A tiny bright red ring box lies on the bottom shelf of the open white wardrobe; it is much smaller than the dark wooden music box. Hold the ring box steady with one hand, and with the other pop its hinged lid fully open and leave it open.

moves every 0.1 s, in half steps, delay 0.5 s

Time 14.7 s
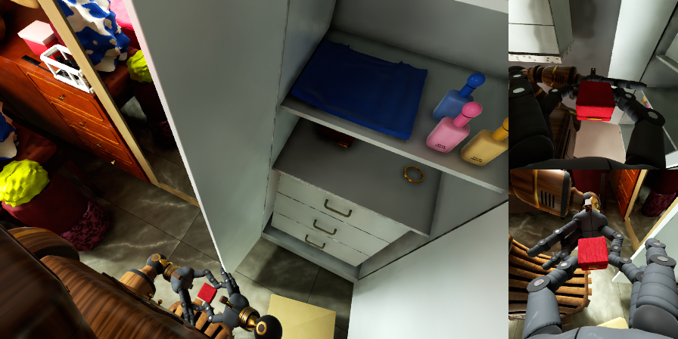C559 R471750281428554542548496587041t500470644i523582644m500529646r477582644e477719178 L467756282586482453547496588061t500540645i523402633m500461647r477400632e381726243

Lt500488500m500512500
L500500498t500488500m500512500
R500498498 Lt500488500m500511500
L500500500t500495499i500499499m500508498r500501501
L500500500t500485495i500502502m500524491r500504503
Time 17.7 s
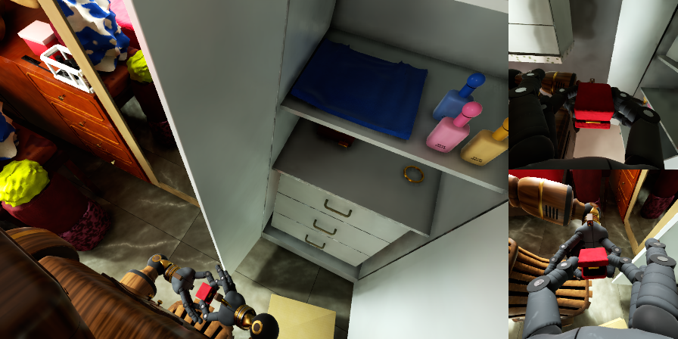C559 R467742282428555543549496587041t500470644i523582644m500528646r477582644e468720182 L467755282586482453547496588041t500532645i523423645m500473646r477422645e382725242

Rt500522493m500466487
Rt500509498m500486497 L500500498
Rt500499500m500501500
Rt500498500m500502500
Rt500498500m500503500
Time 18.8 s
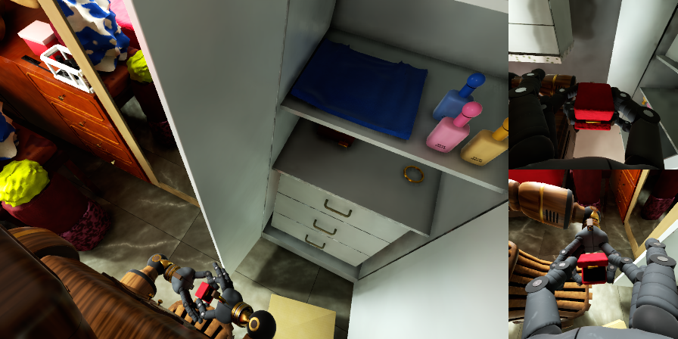C559 R466741283428554542548496587047t500466645i523582644m500531646r477582644e465720184 L467756282586482453547496588041t500532645i523423645m500473646r477422645e382725242

R502504500507498513500i500507494r500507494
R506508499514498525500
R508508495515500531500i500506495r500506495
R508508495515500531500
R504506498510500519500
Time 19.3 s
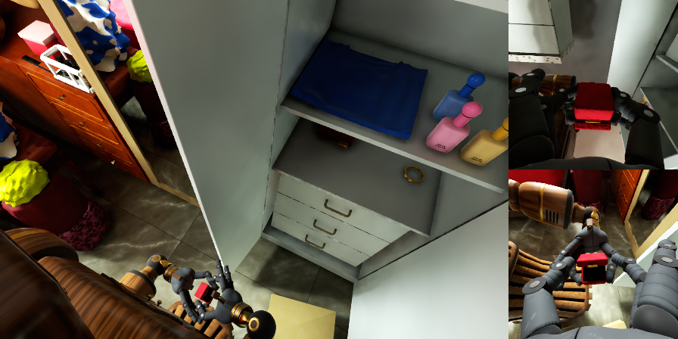C559 R466741283427554542548496588057t500462645i523596635m500536646r477596635e466720184 L467755282586482453547496588041t500532645i523423645m500473646r477422645e382725242

R500502500503500506500
hold
hold
Rt500503500m500497500
Rt500512500m500488500
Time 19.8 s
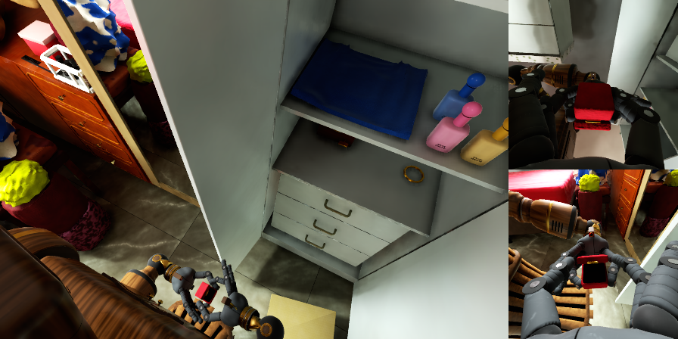C559 R467743282417531546548497588057t500462645i523602630m500536646r477602630e482719176 L467755282586482453547496588041t500532645i523423645m500473646r477422645e382725242

hold
Rt500512500m500489500
Rt500505499i500499500m500492498r500499500
Rt500515495i500497503m500476491r500497503
Rt500525491i500494505m500462483r500494505
Rt500527490i500494505m500461482r500494505
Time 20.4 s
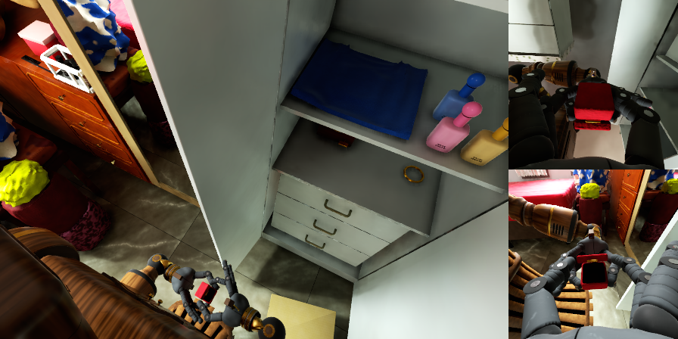C559 R467743282417530547548497588046t500467645i523602629m500530647r477602629e482719177 L467755282586482453547496588041t500532645i523423645m500473646r477422645e382725242

R498498498t500529489i500494505m500459481r500494505
R496496502i500494505r500494505
R491492507i500493505r500493505
R485490509t500528490
R481490510
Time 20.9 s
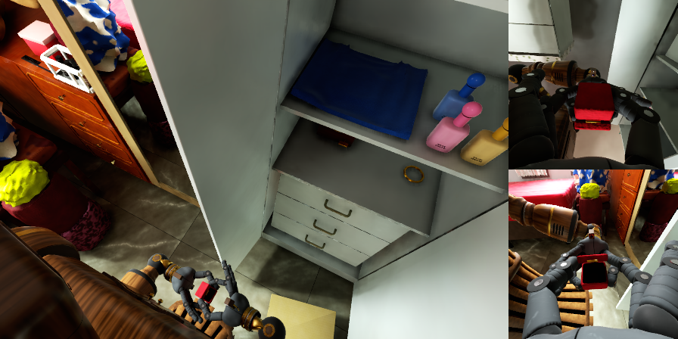C559 R467743282417530547548497588041t500469645i523598633m500528646r477598633e482719176 L467756282586482453547496588041t500532645i523423645m500473646r477422645e382725242

R479492512i500497502r500497502
R477494512i500496502r500496502
R477496512
R477500512
R481500510i500496502r500496502
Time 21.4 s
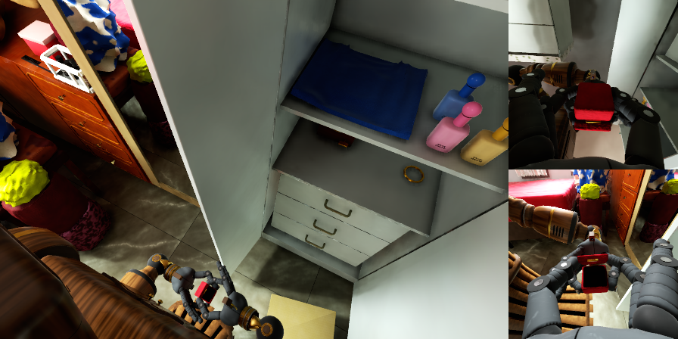C559 R465741283417530547548497588041t500469645i523589640m500528646r477589640e476720179 L467755282586482453547496588041t500532645i523423645m500473646r477422645e382725242

R485500509
R490498505i500496502r500496502
R496498502
Ri500497501r500497501
R498498500
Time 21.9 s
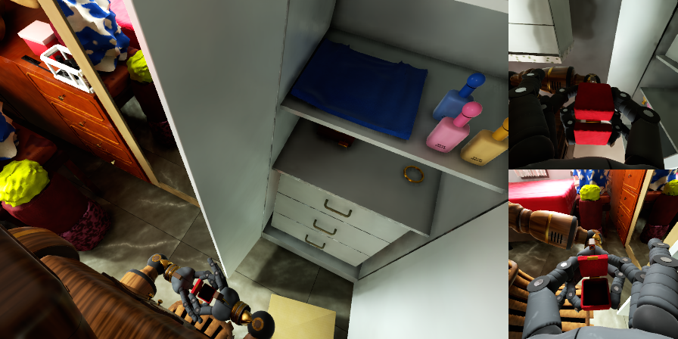C559 R459741287417530547548497588041t500469645i523585642m500528646r477585642e464719186 L467755282586482453547496588041t500532645i523423645m500473646r477422645e382725242

Ri500497501r500497501 L500500500
R500498502
hold
hold
L500500500
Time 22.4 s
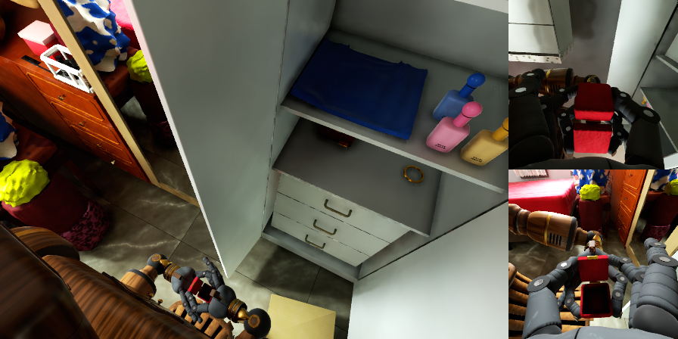C559 R457741287417530546548497588041t500469645i523580644m500528646r477580644e461719187 L466755282586482453547496588041t500532645i523423645m500473646r477422645e381725242

L500500500
hold
hold
hold
Lt500485496m500521493
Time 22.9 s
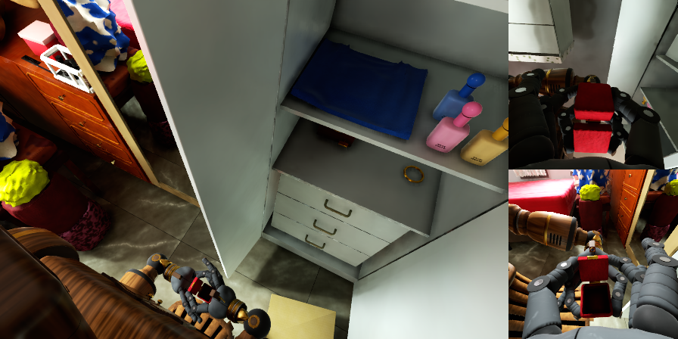C559 R457741288417530547548497588041t500469645i523578645m500528646r477578645e461719187 L466755282586482453547496588041t500532645i523423645m500473646r477422645e381726243

Lt500501500m500501500
Lt500502500m500499500
Lt500503500m500498500
Lt500503500m500497500
Lt500507500i500493497m500491500r500493497
R498498498 L498498498t500516500i500487493m500483500r500486492
R500500500 Lt500513500i500486492r500486492
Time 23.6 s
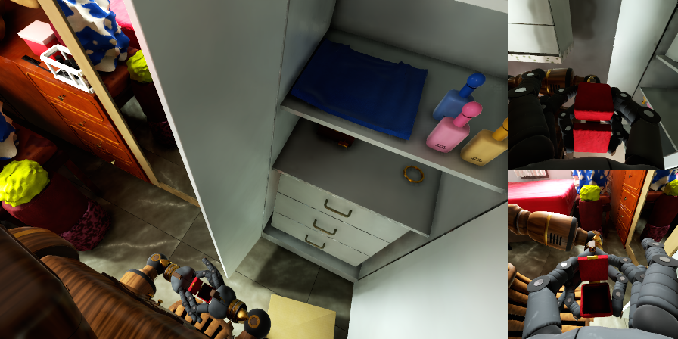C559 R457741288417530547548497588041t500469645i523578645m500528646r477578645e461719187 L466755282586482453547496588045t500534645i523423645m500471646r477422645e381726243

Li500487491m500490500r500487491
R500500502 Li500489492r500488491
Li500492494r500491493
Lr500494495
R506498497 L492502503i500497498
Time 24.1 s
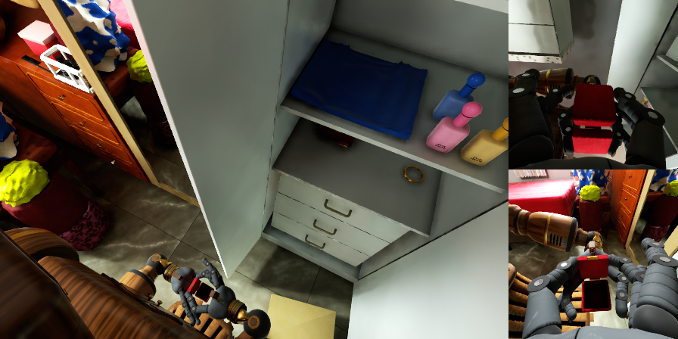C559 R457741287417530547548497588041t500469645i523578645m500528646r477578645e461719187 L466755282586482453547496588071t500546645i523412640m500456647r477411639e381725242

R517496489500502500500 L479506508i500497498
R533490487500504500500 L464510517i500497498
R555482493500506500500 L450510526
R573470512500510500500 L443510529
R587456535500512500500 L450510528
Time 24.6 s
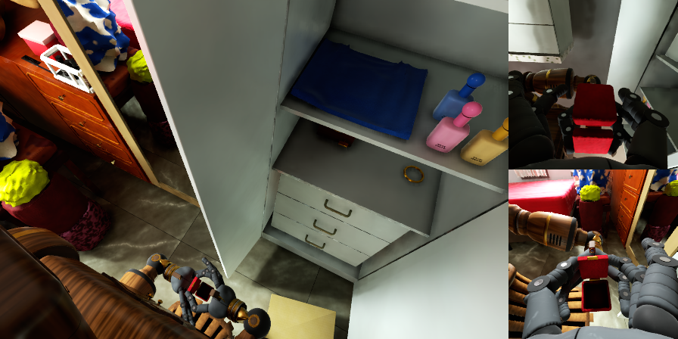C559 R457740288417530547548497588041t500469645i523578645m500528646r477578645e462719187 L466755283586482453547496588079t500549645i523400631m500453646r477398630e381726243

R594450556500514500500 L462508523
R593448568500516500500 L477504514
R589444570502518500500 L490502505
R585442569502520500500
R582444571500520500500
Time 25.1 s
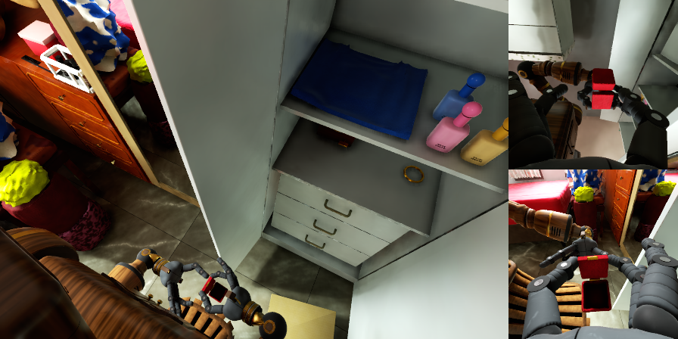C559 R474734289420530552554497584041t500469645i523578645m500528646r477578645e491721179 L453758289586482453547496588079t500549645i523397629m500453646r477398629e369727250

R584444573500520500500
R586446571500520500500
R587446569500522500500 L498500500
R587448567500524500500
R591452566500526500500 L500500500
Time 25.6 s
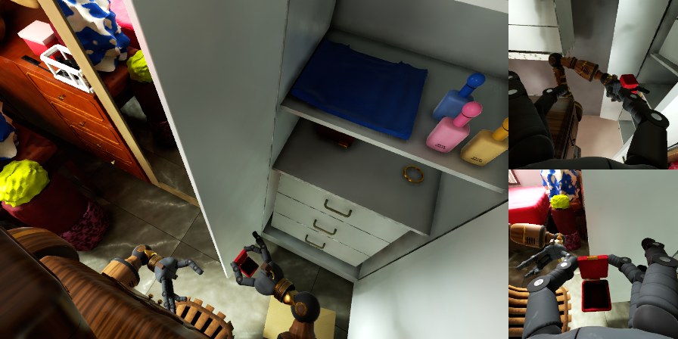C559 R499718309429530564566497575041t500469645i523578645m500528646r477578645e523720190 L450759291586482453547496588079t500549645i523397629m500453646r477398629e366727252

R595456562500528500500
R593456560500530500500
R597460564500532498500
R597464568502532500500
R597468566504532500500
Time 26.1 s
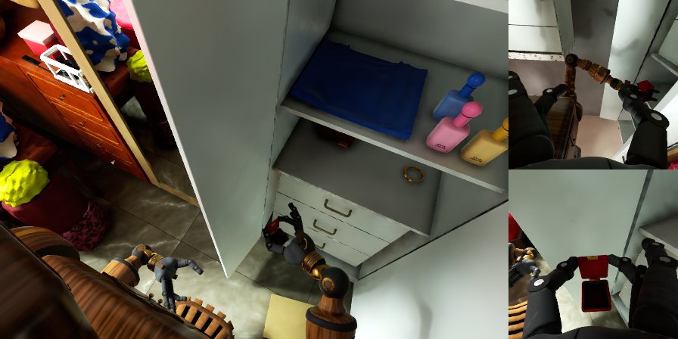C559 R524704329444531577581498559041t500469645i523578645m500528646r477578645e540716205 L450759292586482453547496588079t500549645i523397629m500453646r477398629e366727253

R599470562504534500500
R599472562504536498500
R599474564504538498500
R597478568504540498500
R597480568504540498500
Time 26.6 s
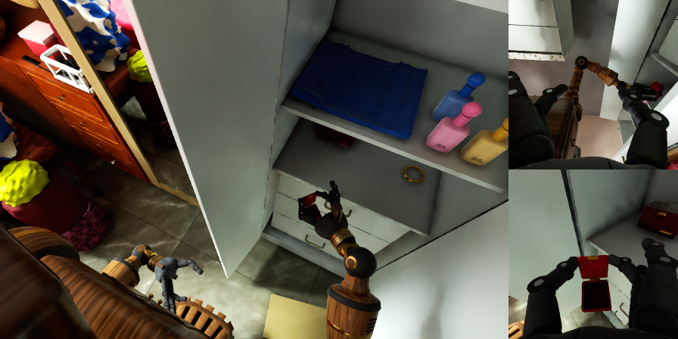C559 R552693346468529590594497534041t500469645i523578645m500528646r477578645e547713220 L450759292586482453547496588079t500549645i523397629m500453646r477398629e366727253

R599488570500540500500
R600498573498542502500
R596506576496540504500
R592512580492538505500
R580516579487536507500
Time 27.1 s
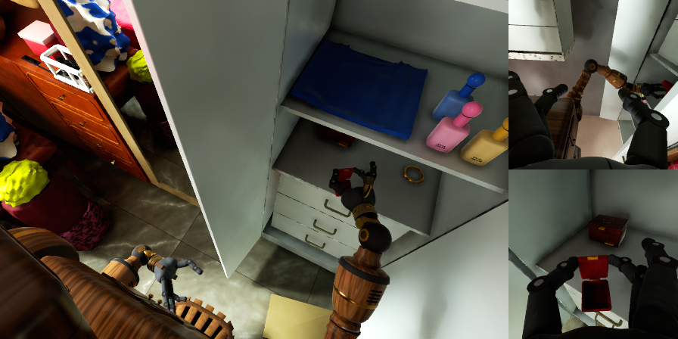C559 R580686365501526597600496500041t500469645i523578645m500528646r477578645e546711241 L449759291586482453547496588079t500549645i523397629m500453646r477398629e366727252

R560522571483530509500
R547526566481524508500
R538526555481522508500
R526526544481518510500
R517526538479516510500
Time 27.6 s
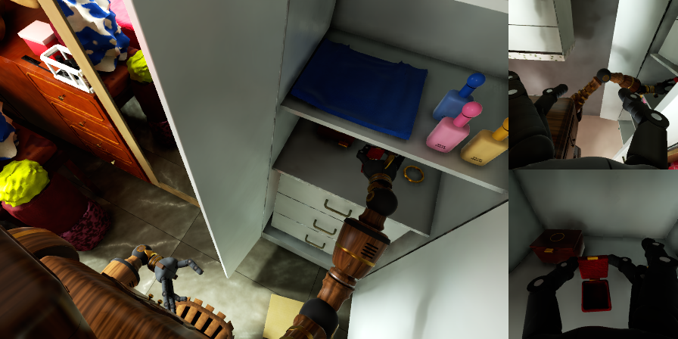C559 R607687386533532589594500465041t500470645i523578645m500528646r477578645e544700268 L450759291586482453547496588079t500549645i523397629m500453646r477398629e366727252

R510522525481512508500
R503516514485508507500
R500510504492506505500
R498502502496502502500
hold
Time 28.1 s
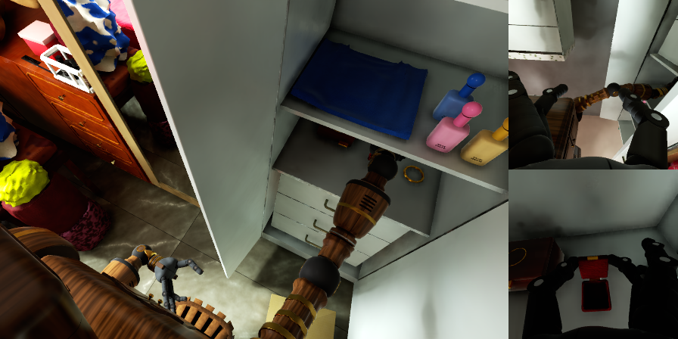C559 R618694400545550574585501448041t500469645i523578645m500528646r477578645e543678287 L450759291586482453547496588079t500549645i523397629m500453646r477398629e366727252

hold
hold
R500506502502500498500
R502512504504500496500
R502516504504500496500
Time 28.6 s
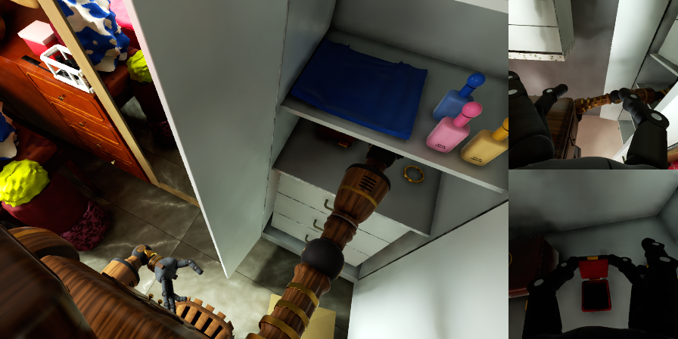C559 R618697402546557569583500445041t500469645i523578645m500528646r477578645e543669291 L450759291586482453547496588079t500549645i523397629m500453646r477398629e366727252

R504518504504500496500
R504518504504500496500
R502514504504500496500
R500510504
R502508502502500498500
hold
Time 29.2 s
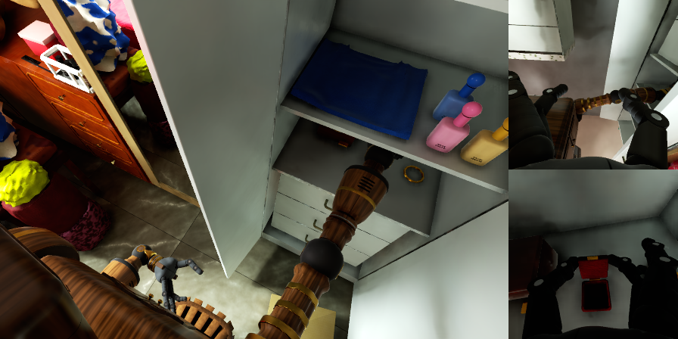C559 R618700403547554570583500445041t500469645i523578645m500528646r477578645e542670291 L450759291586482453547496588079t500549645i523397629m500453646r477398629e366727252

hold
hold
Rt500515496m500478493
Rt500499500m500499500
Rt500498500m500501500
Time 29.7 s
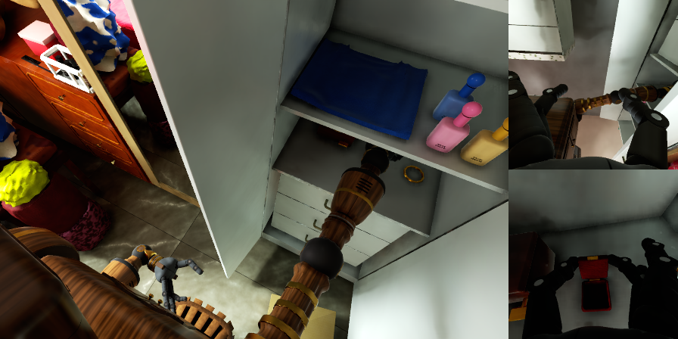C559 R619703404548550572583499445041t500469645i523578645m500528646r477578645e542669292 L450759291586482453547496588079t500549645i523397629m500453646r477398629e366727252

Rt500497500m500502500
Rt500497500m500503500
Rt500493500i500507497m500508500r500507497
Rt500486500i500514492m500514500r500514492
Rt500488500i500514492r500514492
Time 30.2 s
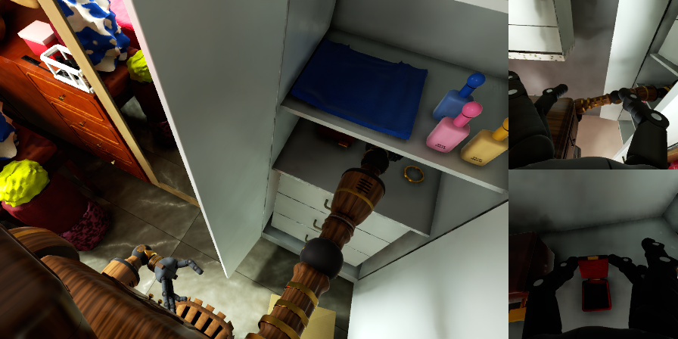C559 R619703404548550572583499445046t500467645i523578645m500531647r477578645e542669292 L450759291586482453547496588079t500549645i523397629m500453646r477398629e366727252

Ri500513491r500513491
Ri500511492r500511492
Ri500509494r500509494
Ri500506496r500506496
R496498496i500504497r500504497
R489496487
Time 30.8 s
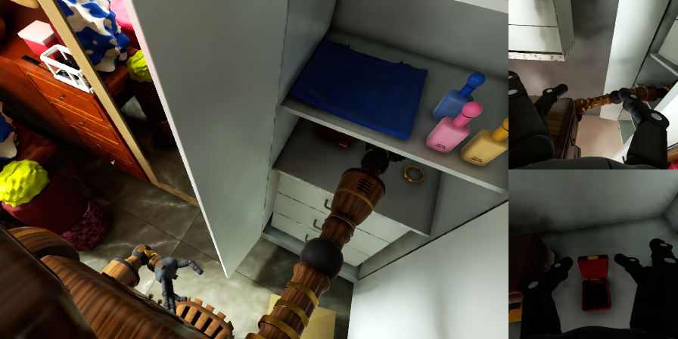C559 R619703404548550572583499445070t500455645i523591638m500544647r477591638e542669292 L450759291586482453547496588079t500549645i523397629m500453646r477398629e366727252

R482494474
R475488460
R468486455
R460490453
R454488446
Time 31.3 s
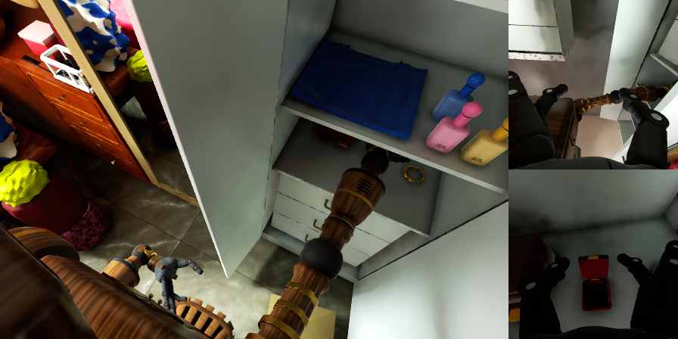C559 R619703403548550572583499445074t500453645i523602630m500545647r477602630e541674290 L450759292586482453547496588079t500549645i523397629m500453646r477398629e366727253

R449484438
R443482433
R447484437
R456486446
R467490457
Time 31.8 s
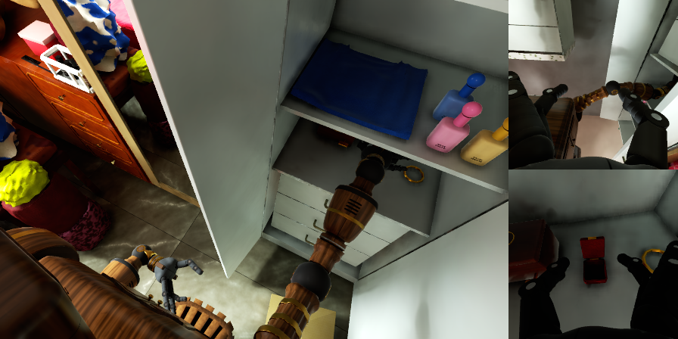C559 R610700391548550572583499445074t500453645i523603629m500545647r477603629e537696278 L450759292586482453547496588079t500549645i523397629m500453646r477398629e366727253

R477494468
R487496483
hold
hold
hold
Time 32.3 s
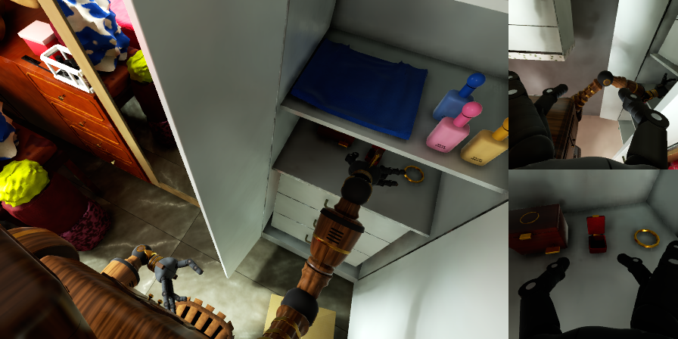C559 R596696375548550572583499445074t500453645i523603629m500545647r477603629e532709266 L450759291586482453547496588079t500549645i523397629m500453646r477398629e366727253

R498498500
hold
hold
hold
hold
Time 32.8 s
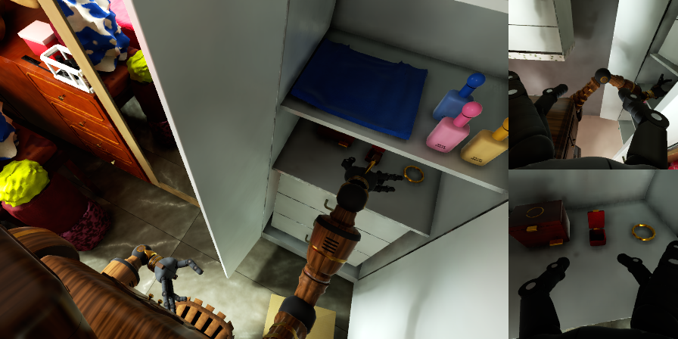C559 R594696372548550572583499445074t500453645i523603629m500545647r477603629e532710265 L450759291586482453547496588079t500549645i523397629m500453646r477398629e366727252

hold
R500500500
R504500500
hold
R500498498
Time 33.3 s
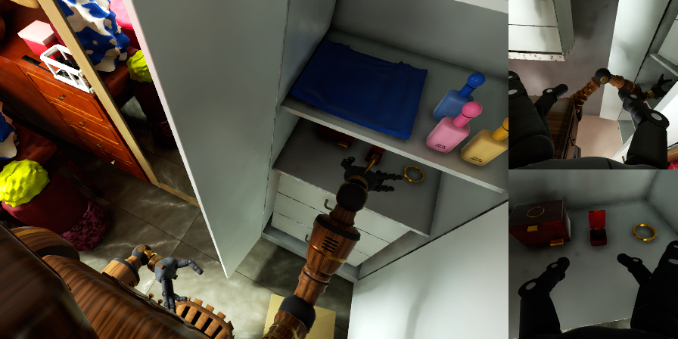C559 R594696372548550572583499445074t500453645i523603629m500545647r477603629e531711265 L449759291586482453547496588079t500549645i523397629m500453646r477398629e366727252

hold
hold
hold
hold
hold
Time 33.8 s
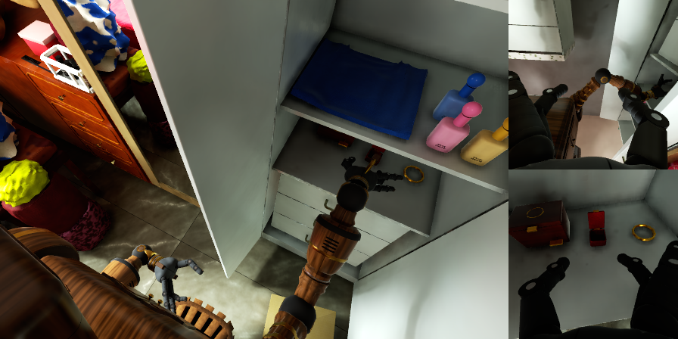C559 R594696372548550572583499445074t500453645i523603629m500545647r477603629e532710265 L450759291586482453547496588079t500549645i523397629m500453646r477398629e366727252

hold
hold
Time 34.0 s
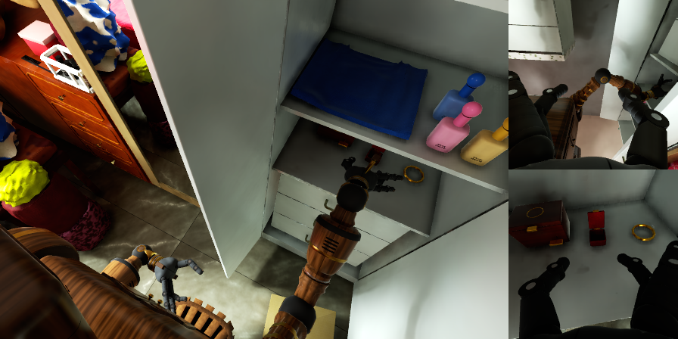C559 R594696372548550572583499445074t500453645i523603629m500545647r477603629e532710265 L450759291586482453547496588079t500549645i523397629m500453646r477398629e366727253

hold
hold
hold
hold
hold
hold
hold
hold
hold
R498496500 L498498498
R498500502500500500500
R498502504
hold
hold
R500498500
hold
hold
R500500496
hold
hold
R500498500
hold
hold
R500498498
hold
hold
R502500498
hold
hold
hold
hold
R498498502 L498500500
hold
hold
hold
hold
hold
hold
hold
R498498496
hold
hold
hold
R498498504
hold
hold
hold
hold
hold
R500498496
hold
hold
hold
R502498496
R502498496
hold
hold
hold
R498498502
hold
hold
hold
hold
hold
R498498496
hold
hold
hold
R498498504
hold
hold
hold
hold
hold
R500498494
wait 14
R500498500
hold
R500498500
R498502504
hold
hold
hold
hold
hold
R500498498
R502498496
hold
hold
R498498500
R500500500
R502500498
hold
hold
hold
hold
hold
R498500502
hold
hold
R500498500
hold
hold
hold
R498500502
L500500502
hold
R500498500
hold
hold
hold
hold
hold
R502500496
R504500496
R502498496
hold
hold
hold
R498500502
done
